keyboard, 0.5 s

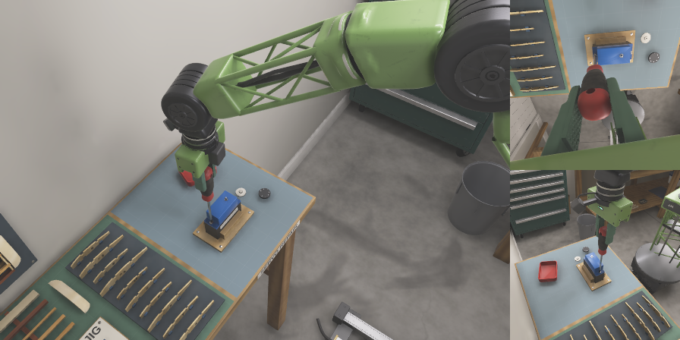R -109 799 594, -1 100 0, 43 0 90, 31. Base. Camera 1886, -1 79 62, 100 1 0

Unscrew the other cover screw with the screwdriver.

> d1 w1 q44 x31
